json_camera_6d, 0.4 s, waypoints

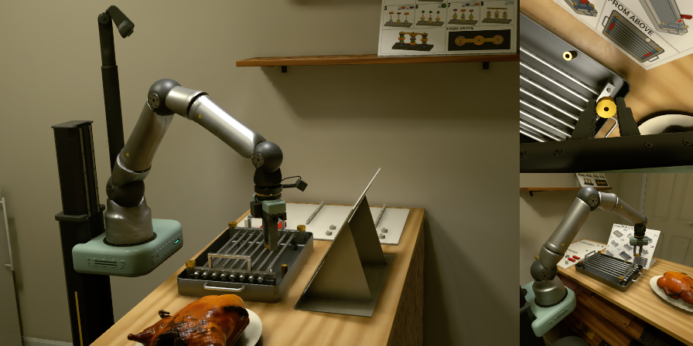R 27 178 1644, 4 97 22, 36 19 -91, 25. Base. Camera 690, -4 -97 -23
{"arm": {"position": [0.027, 0.178, 1.644], "rotation": [0.931, -0.119, 0.345, 0.363, 0.195, -0.911], "gripper": 0.025}, "base": [0.000, 0.000, 0.000]}

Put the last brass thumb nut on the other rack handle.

{"arm": {"position": [0.026, 0.180, 1.638], "rotation": [0.921, -0.123, 0.371, 0.388, 0.189, -0.902], "gripper": 0.000}, "base": [0.000, 0.000, 0.000]}
